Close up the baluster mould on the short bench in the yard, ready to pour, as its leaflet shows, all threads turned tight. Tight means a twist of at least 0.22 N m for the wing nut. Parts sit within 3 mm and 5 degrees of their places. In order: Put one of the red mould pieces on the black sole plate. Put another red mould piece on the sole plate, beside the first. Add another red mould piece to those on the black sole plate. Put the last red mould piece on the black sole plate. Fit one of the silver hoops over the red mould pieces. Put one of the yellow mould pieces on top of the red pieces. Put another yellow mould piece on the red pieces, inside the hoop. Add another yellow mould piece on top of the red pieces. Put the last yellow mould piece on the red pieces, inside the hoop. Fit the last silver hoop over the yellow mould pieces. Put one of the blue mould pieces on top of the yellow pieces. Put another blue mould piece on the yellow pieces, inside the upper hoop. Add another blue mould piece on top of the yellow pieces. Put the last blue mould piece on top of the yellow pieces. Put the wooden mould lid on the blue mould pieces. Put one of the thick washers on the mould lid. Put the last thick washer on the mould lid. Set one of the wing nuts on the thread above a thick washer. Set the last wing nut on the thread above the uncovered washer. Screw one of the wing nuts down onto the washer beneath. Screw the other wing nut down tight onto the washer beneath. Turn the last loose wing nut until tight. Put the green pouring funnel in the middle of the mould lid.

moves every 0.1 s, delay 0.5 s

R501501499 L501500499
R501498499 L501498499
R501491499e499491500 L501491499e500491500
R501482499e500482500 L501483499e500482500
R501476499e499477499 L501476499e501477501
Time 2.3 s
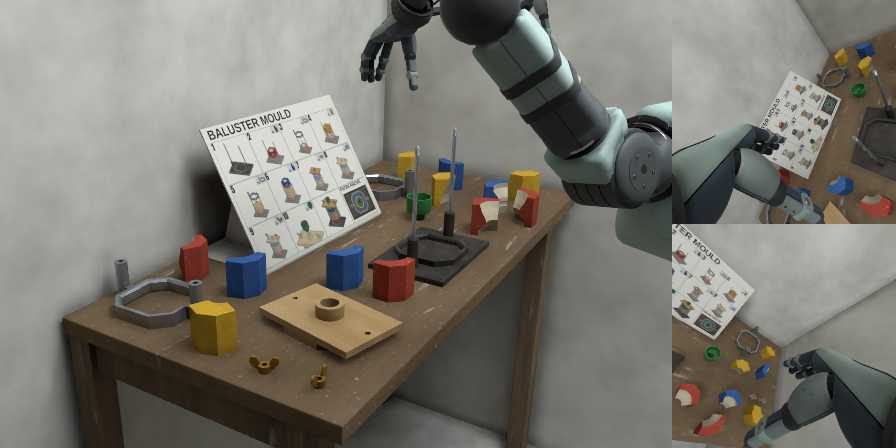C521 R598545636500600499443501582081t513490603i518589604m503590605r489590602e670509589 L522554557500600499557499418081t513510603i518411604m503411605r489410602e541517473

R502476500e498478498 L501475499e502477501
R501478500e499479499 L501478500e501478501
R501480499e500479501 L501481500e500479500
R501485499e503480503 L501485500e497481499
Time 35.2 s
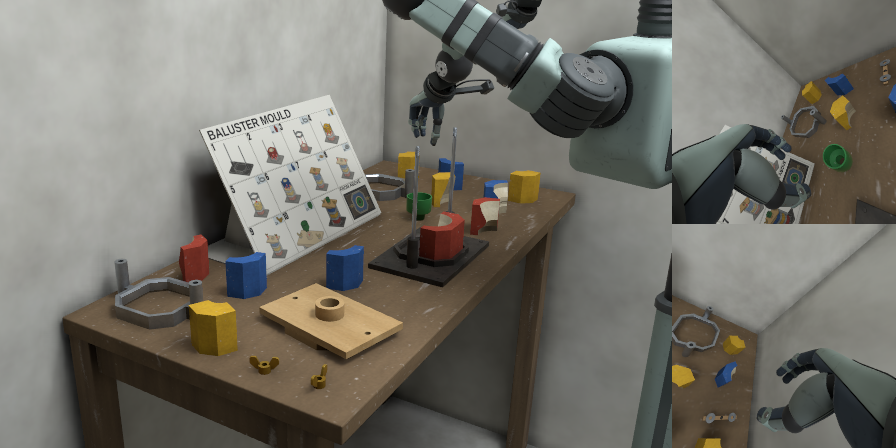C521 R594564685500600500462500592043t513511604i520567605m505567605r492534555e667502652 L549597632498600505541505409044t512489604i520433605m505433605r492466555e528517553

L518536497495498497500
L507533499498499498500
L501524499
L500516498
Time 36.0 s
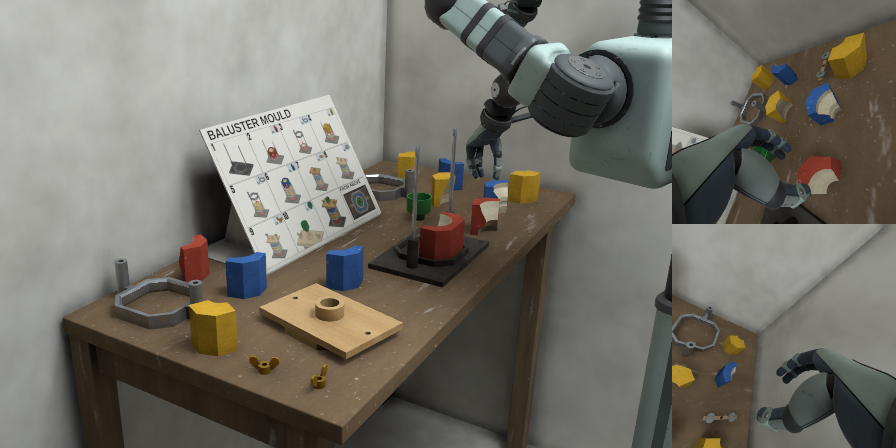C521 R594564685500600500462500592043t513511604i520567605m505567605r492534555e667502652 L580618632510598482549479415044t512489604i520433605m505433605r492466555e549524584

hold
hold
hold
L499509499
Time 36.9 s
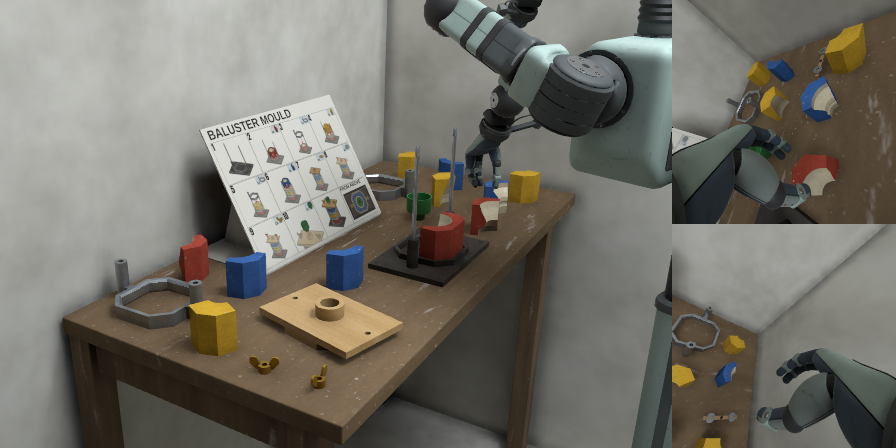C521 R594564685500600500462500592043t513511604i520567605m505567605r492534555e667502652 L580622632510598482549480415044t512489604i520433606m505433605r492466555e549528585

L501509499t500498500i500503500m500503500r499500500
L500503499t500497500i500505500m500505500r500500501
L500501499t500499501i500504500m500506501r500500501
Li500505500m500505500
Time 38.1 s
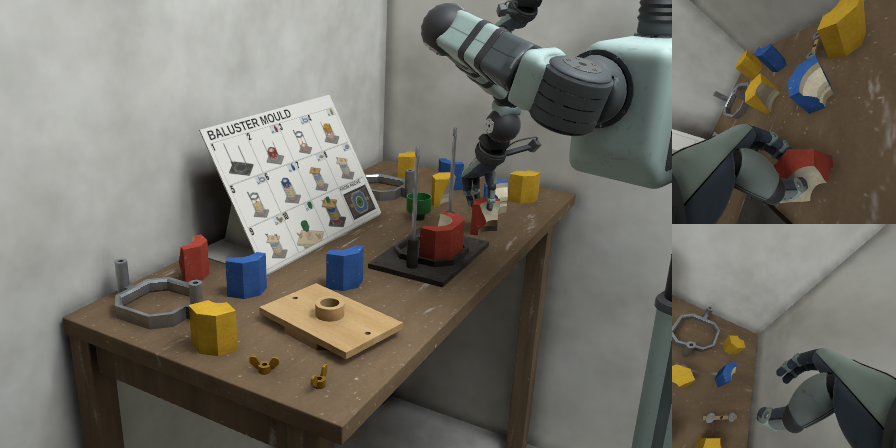C521 R594564685500600500462500592043t513511604i520567605m505567605r492534555e667501652 L579635631511598482548479415028t513482605i520443606m505442606r492466556e549536588

L500474499t504467485r500500498e496484492
L501464499500501500500t504468487m499517493r500500498
L501453499500503500500t503470487i497515495m499516493r500500498
L500444499500504500500t503471488r500500498
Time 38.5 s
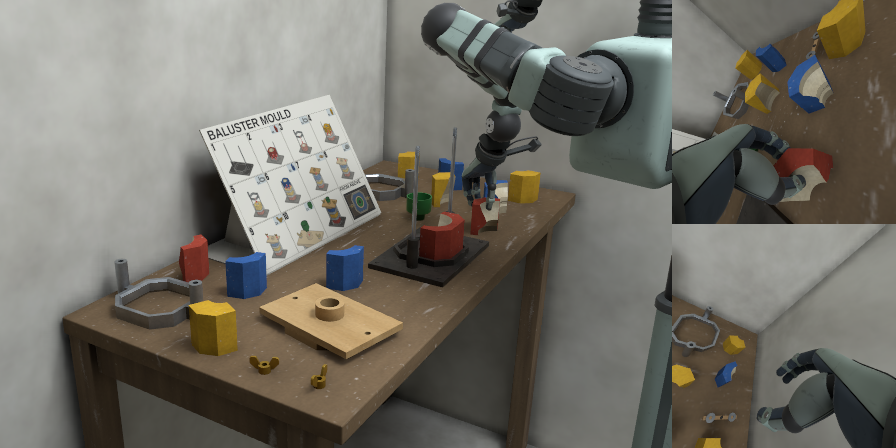C521 R594564685500600500462500592043t513511604i520567605m505567605r492534555e667502652 L579634631511598482548479415023t513479604i520443605m505443605r492466553e549536588

L500438499500504501500t503472489i498514495m498515494r500499498
L500435498500505501500t503473490i498514496r500499498e500464474
L499434497500506500500m499514494
L497435496500506500500r500499499
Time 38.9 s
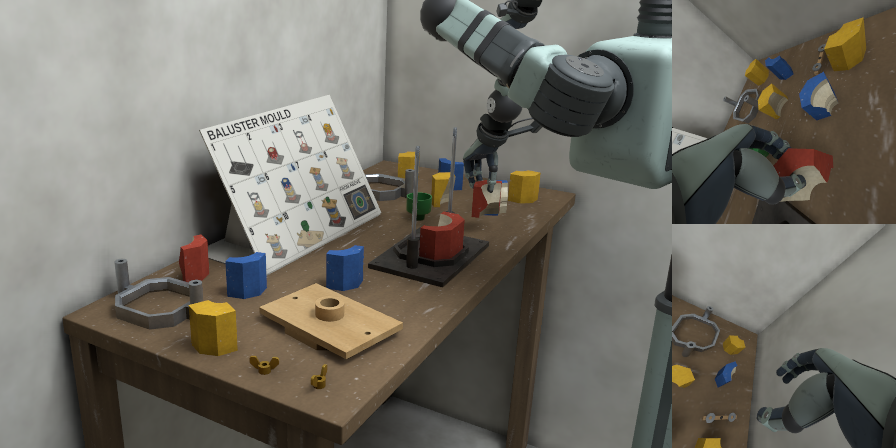C521 R594564685500600500462500592043t513511604i520567605m505567605r492534555e667502652 L579622631511598482547479414023t513479604i521443605m506443605r492466551e548529585

L490437492500506500500m500514495r500499499
L483440486500505500500
L470451477500505500500t502474491e485487457
L459464470500506501500e477496454
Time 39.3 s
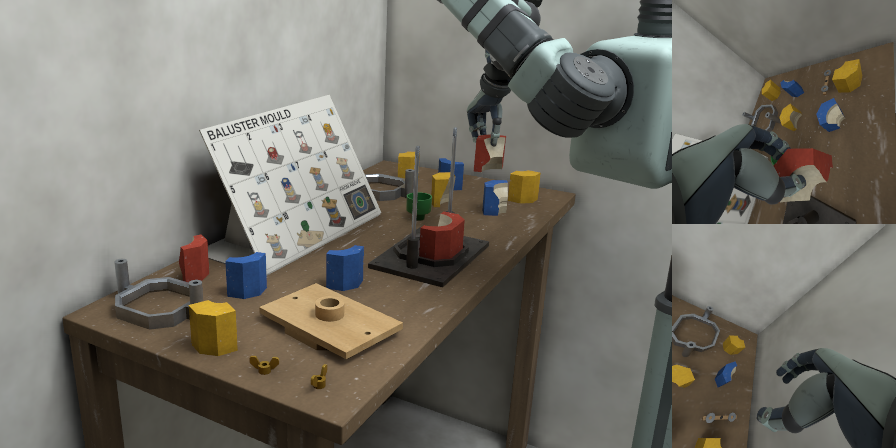C521 R594564685500600500462500592043t513511604i520567605m505567605r492534555e667501652 L579599631509598482543480412023t513479604i520443605m505443605r492465548e548513575

L450483465499506501500
L448500464499505500500t502475491i499513496m500512495
L453519466500505500500i499512496
L461535471500504500500t502476491
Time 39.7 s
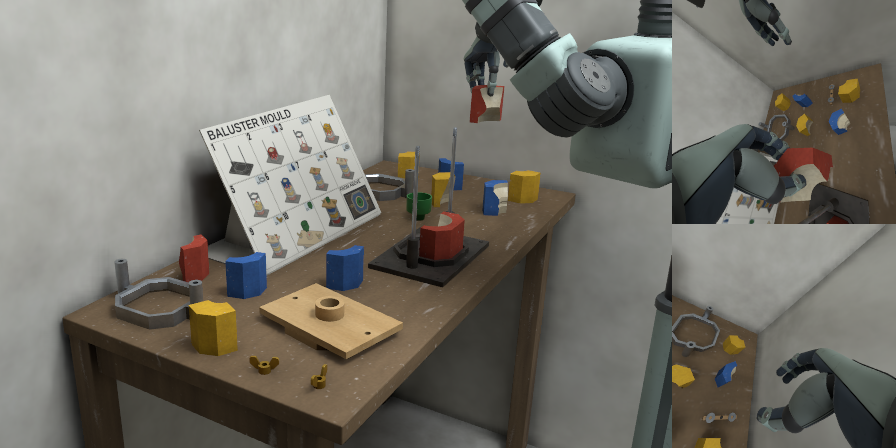C521 R594564685500600500462500592043t513511604i520567605m505567605r492534555e667501652 L575572628508598481535480409024t513479604i519443605m505443605r491464547e546501560

L476551483500503501500t502475491
L490561493e479531503
L499563499t502474490i499513496m500513494
L501559500500500500500
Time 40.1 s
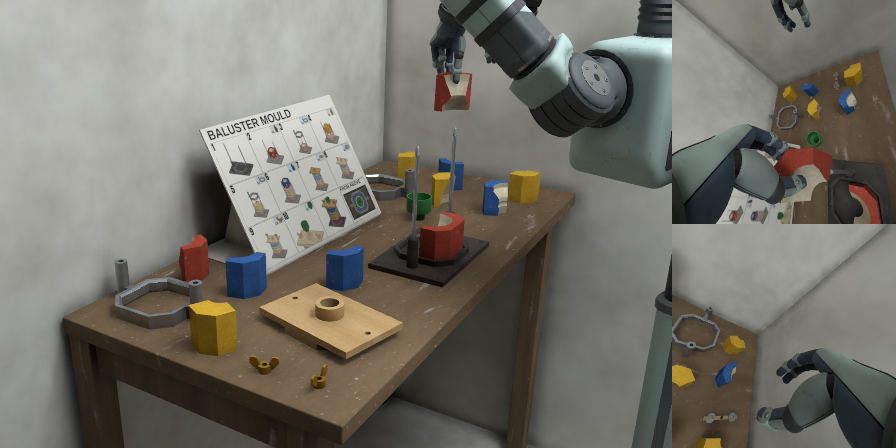C521 R594564685500600500462500592043t513511604i520567605m505567605r492534555e667501652 L555563614506598480528479406024t513479604i519443605m505443605r491464547e535502539

L501550500
L501540499
L501528499
L501518499
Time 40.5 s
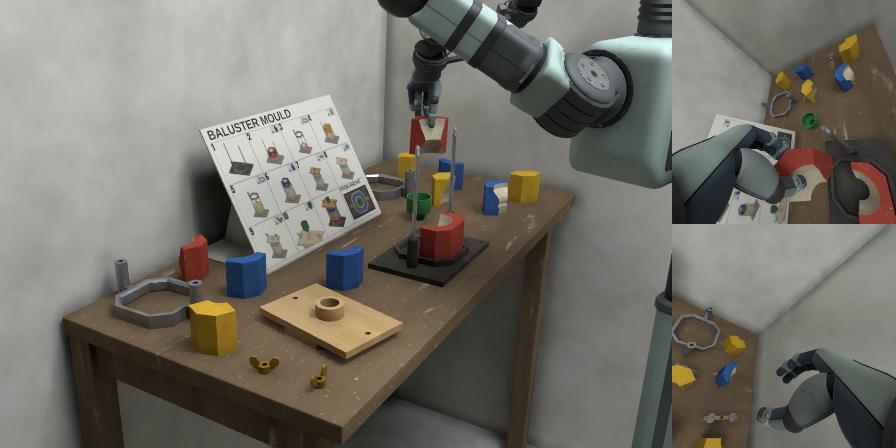C521 R594564685500600500462500592043t513511604i520567605m505567605r492534555e667501652 L544586606505598480523479405024t513479604i519443605m505443605r491464547e525514532

L501509500
L500504500
hold
L501501499
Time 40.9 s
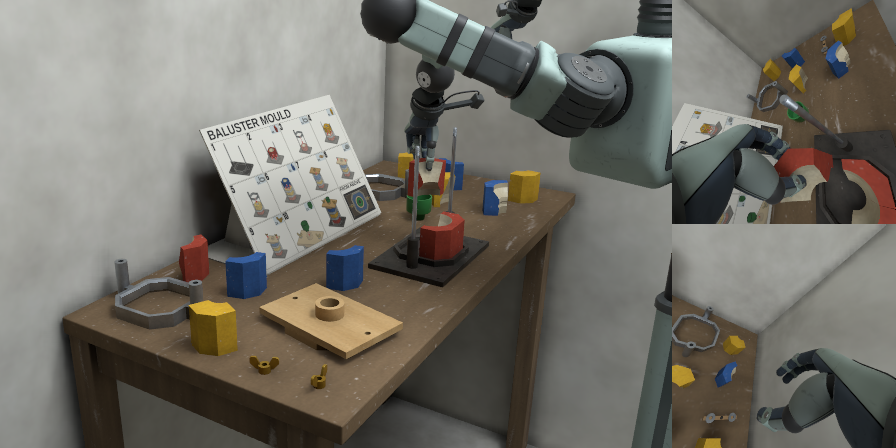C521 R594564685500600500462500592043t513511604i520567605m505567605r492534555e667501652 L544606606504598480523479405024t513479604i520443605m506443605r491464547e520524537

hold
hold
hold
L501507500500501499500
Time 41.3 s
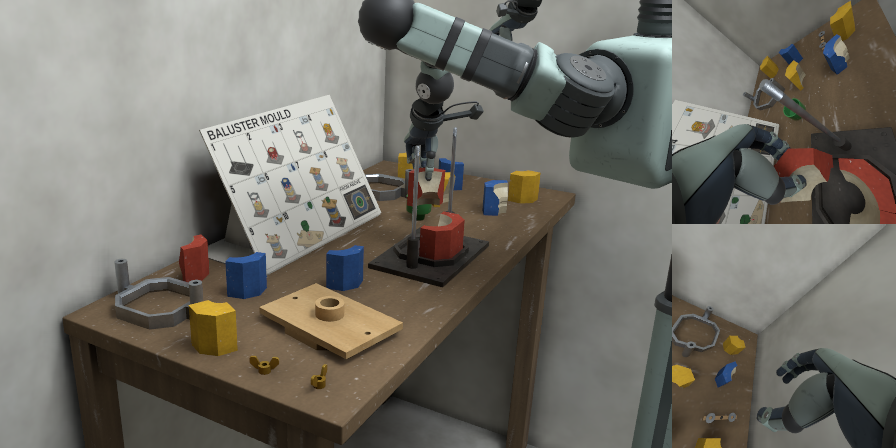C521 R594564685500600500462500592043t513511604i520567605m505567605r492534555e667501652 L544610606504598480523479405024t513479604i520443605m506443605r491464547e519527539

L501514501500502498500e496513502
L501519501
L501522500
L501524499499500500500
L501524498498500500500
L501518499
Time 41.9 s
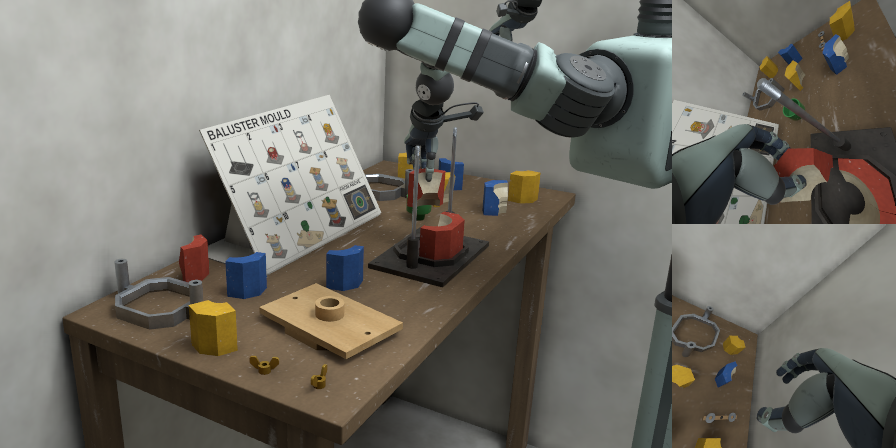C521 R594564685500600500462500592043t513511604i520567605m505567605r492534555e667501652 L544611606505598480522479405024t513479604i520443605m506443605r491464547e519528539

L501512499
L501507499
L501504499
L500502499
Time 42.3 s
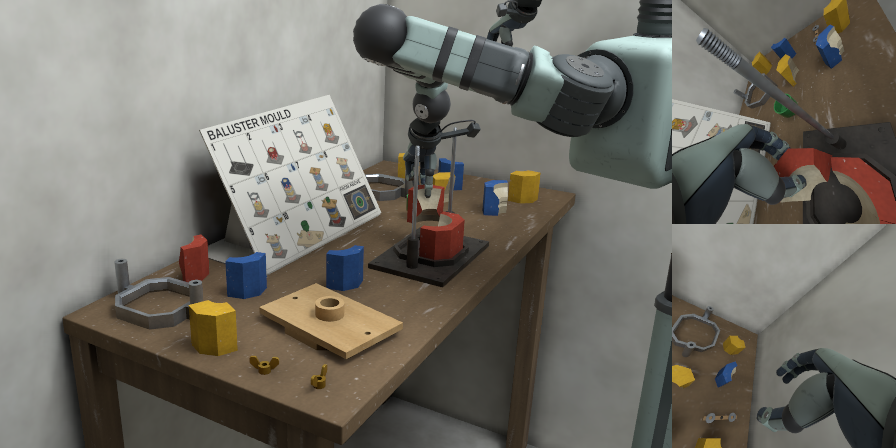C521 R594564685500600500462500592043t513511604i520567605m505567605r492534555e667501652 L544620606506598479521478405024t513479604i520443605m506443605r491464547e517534541

hold
L501501499
hold
hold
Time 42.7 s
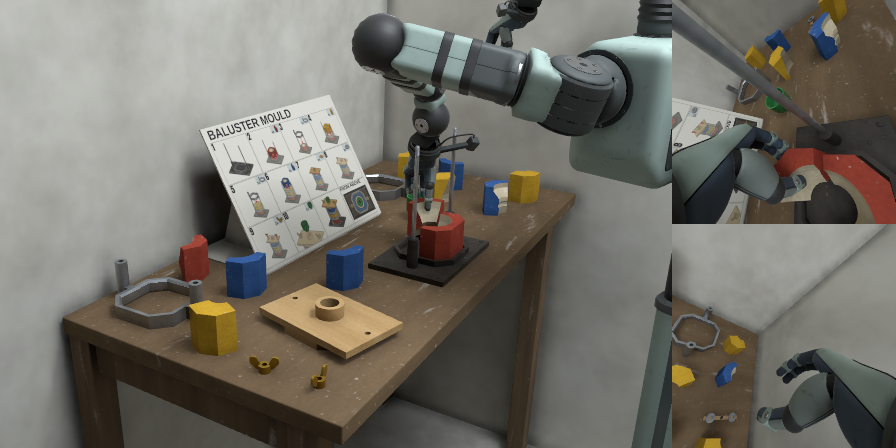C521 R594564685500600500462500592043t513511604i520567605m505567605r492534555e667501652 L544626606506597478521477405024t513479604i520443605m506443605r491464547e517537543

hold
L500503499499500501500
L500507499499499501500
L501509499499499501500
L501508499t501473490
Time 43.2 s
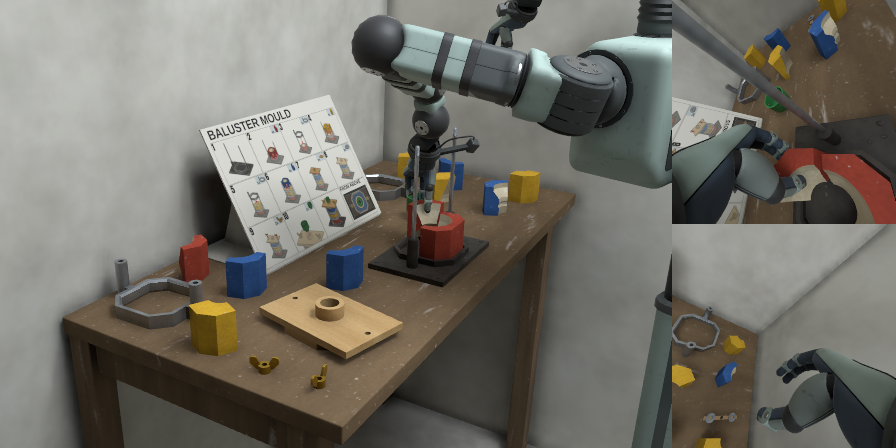C521 R594564685500600500462500592043t513511604i520567605m505567605r492534555e667501652 L544627606506597478521477405024t513479604i520443605m506443605r491464547e517538543

L500506499501500500500
L500504499502500500500
L501504499502500501500
L501504499502500501500t501479493i499510497m499510496
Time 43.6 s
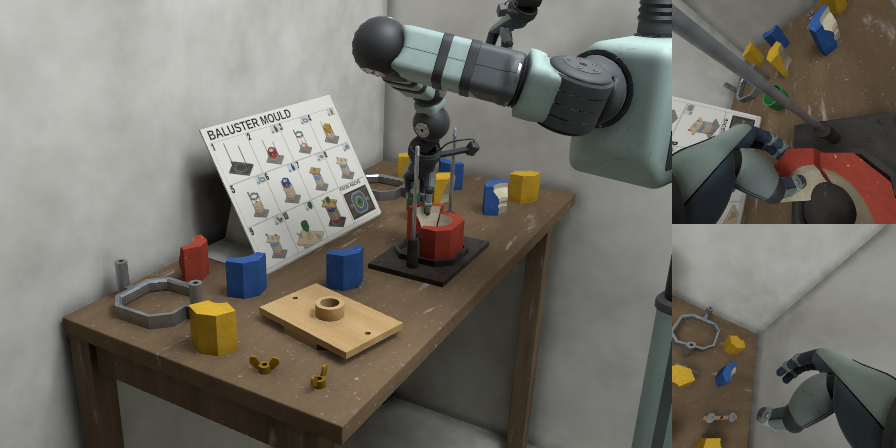C521 R594564685500600500462500592043t513511604i520567605m505567605r492534555e667501652 L544629606505597477522476405024t513479604i520443605m506443605r491464547e517538544

Lt500493498i500503499m500504499
Lt501500500i500499500m500499500
Lt501500500
Lt500499500i500499500m500499500
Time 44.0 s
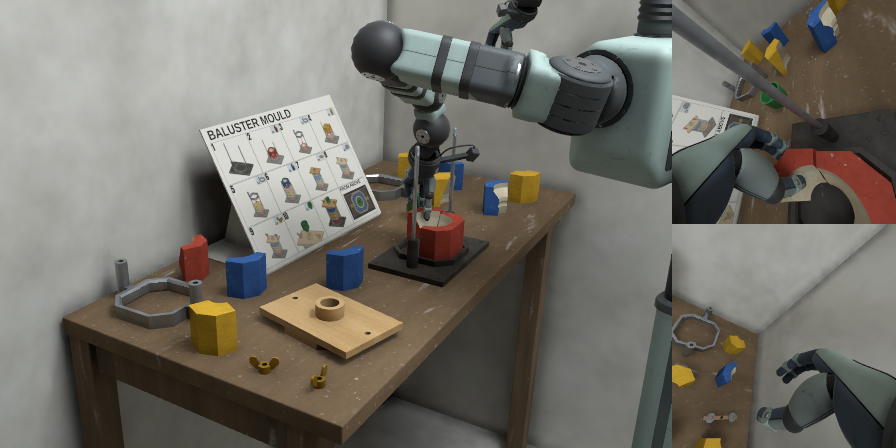C521 R594564685500600500462500592043t513511604i520567605m505567605r492534555e667501652 L544631606505597478522477405024t513479604i520443605m506443605r491464547e517540545

Lt500499500i500499500m500499500
Lt500502500i500497500m500497500
Lt500506500i500493500m500494500r500501502
Lt500508500i500492500m500492500r500501504
Lt500505500r500501504
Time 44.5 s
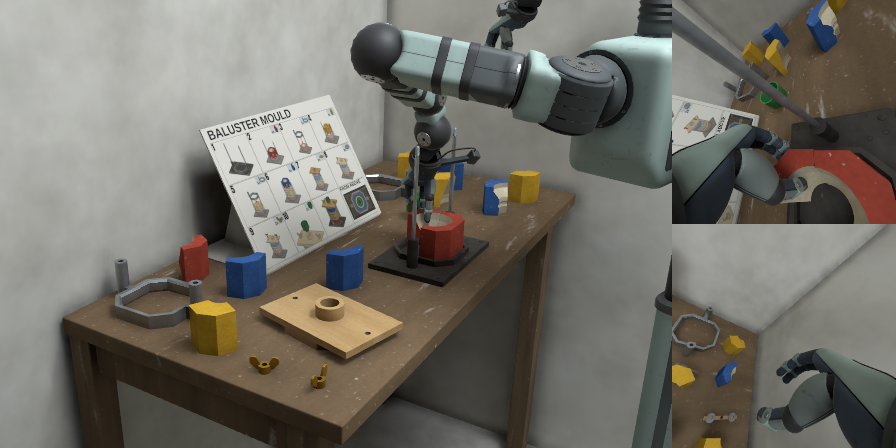C521 R594564685500600500462500592043t513511604i520567605m505567605r492534555e667501652 L544632606504598479522479405028t513482605i520442605m505442605r491464547e516541544

Lt500502500r500501505
Lr500501504
Lt500499500r500501504
Lr500500502
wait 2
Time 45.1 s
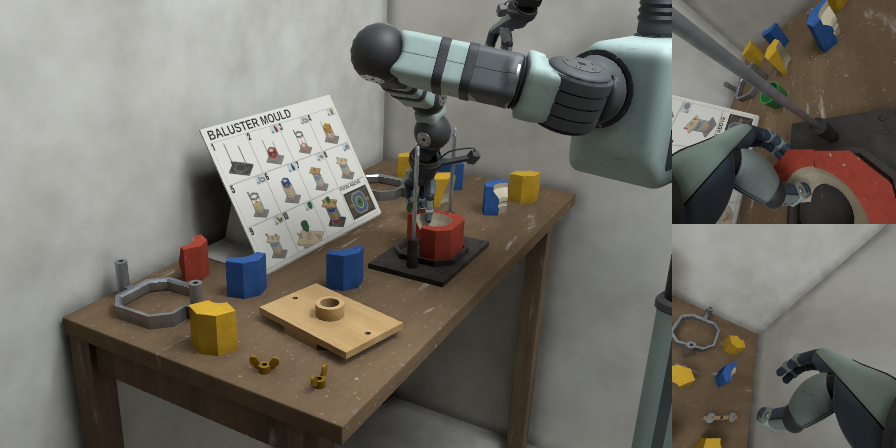C521 R594564685500600500462500592043t513511604i520567605m505567605r492534555e667501652 L544632606504598479522479405041t513488605i520435605m505435605r492465550e516541544

hold
hold
L501490499
L500479499t500501500i500499500m500499500e501489494
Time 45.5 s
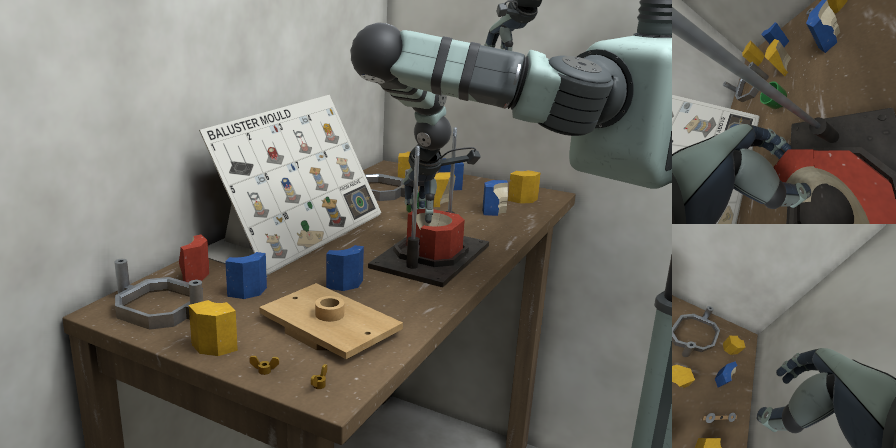C521 R594564685500600500462500592043t513511604i520567605m505567605r492534555e667501652 L544632606504598479522479405043t513489605i520433605m505433605r492466555e516541544

L496470497501498500500e501485487
L488465495502495500500e501482480
L472466490503492501500e499485467
L457470484504489502500e499491457
L446477480504487502500e499500452
L442483480505485502500e500507455
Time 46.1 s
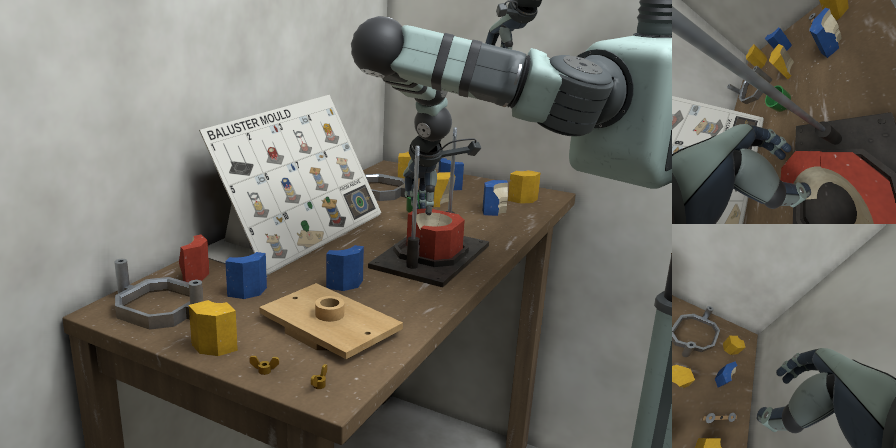C521 R594564685500600500462500592043t513511604i520567605m505567605r492534555e667501652 L544626606504598480523479405043t513488605i520433605m506433605r492466555e517538543

L441487480505484503500e501511460
L440489479506484503500e503511466
L440490479506483504500e504509471
L441491479505482504500e504508478
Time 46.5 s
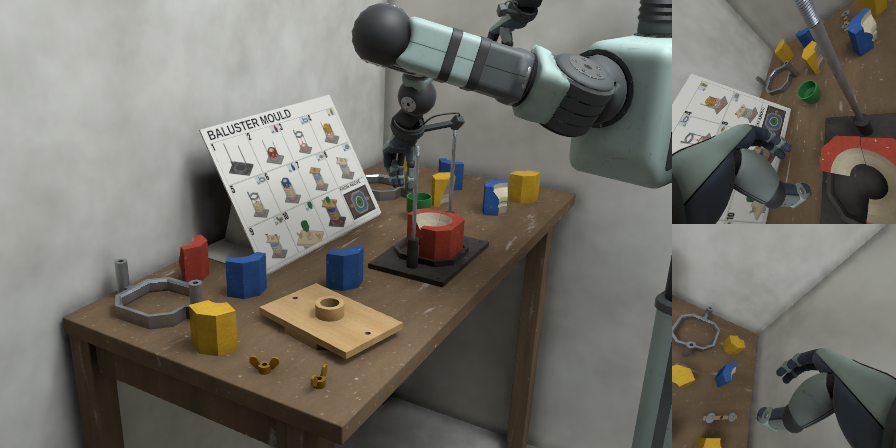C521 R594564685500600500462500592043t513511604i520567605m505567605r492534555e667501652 L530612601505599485535484408044t513489605i520432605m506432605r492466555e517532529

L441491480505482505500
L441491480505482505500
L441490480505482505500
L441491479504482506500
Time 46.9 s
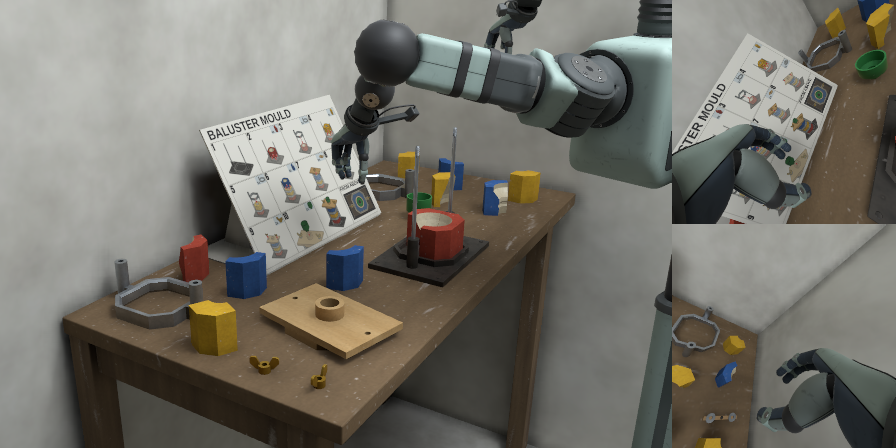C521 R594564685500600500462500592043t513511604i520567605m505567605r492534555e667501652 L508607593504600493554492416044t513489605i520432605m506432605r492466555e517536512

L442492480504483506500
L442495480503483506500
L442501481503484506500
L444509482503485506500
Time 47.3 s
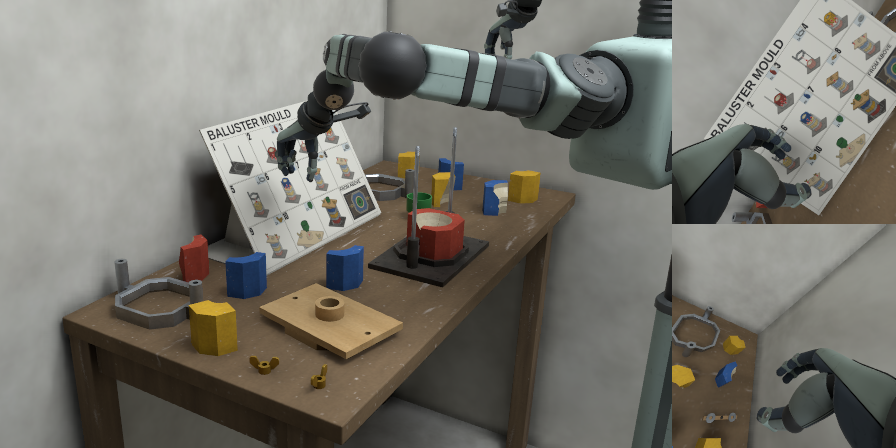C521 R594564685500600500462500592043t513511604i520567605m505567605r492534555e667502652 L479603584498600502576503436044t513489605i520432605m506432605r492466555e519539504

L453523485502487505500
L465535489502489504500e493519520
L481540494501493503500
L494538497500496503500
